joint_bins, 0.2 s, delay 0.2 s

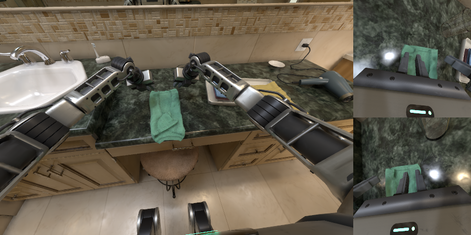R joints 63 14 -51 58 -127 61 25, 677 -71 69, 52 35 -78, 19 -94 -30, 18. L joints 63 17 -56 64 -130 62 37, 665 71 69, 54 -30 -78, -10 -95 30, 18. Torso joints 316. Base. Head -6 48. Camera 118 -8 433, 67 -7 -74, -10 -99 0

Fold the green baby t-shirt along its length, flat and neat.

131 128 125 125 134 128 103 53 131 129 125 126 134 126 102 53 128 128 128 128 128 128
